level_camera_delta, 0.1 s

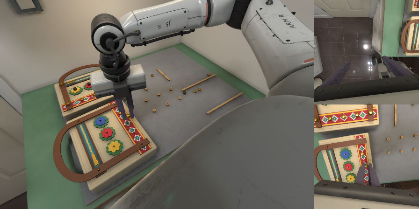R -95 388 303, 1 100 1, 95 -1 30, 13. L -430 242 -45, 0 100 0, 75 0 66, 128. Base. Head -41 48. Camera 488, 0 75 67, 100 0 0

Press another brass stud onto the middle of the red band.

R494506492499500500487 L500500500 B500500500 E500500
